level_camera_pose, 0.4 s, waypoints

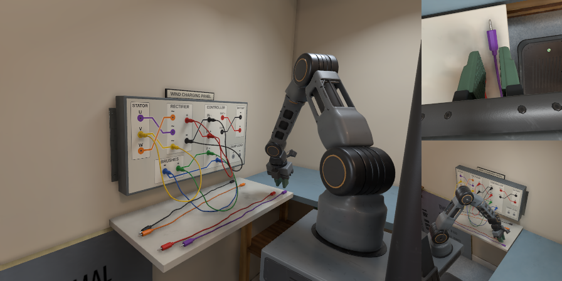R 321 322 979, 29 90 31, 73 -1 -68, 21. Base. Camera 378, 0 15 99, 100 -3 0
R580580495529590531573499432021 B500500500

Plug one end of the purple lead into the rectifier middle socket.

R583590497530590530572499430021
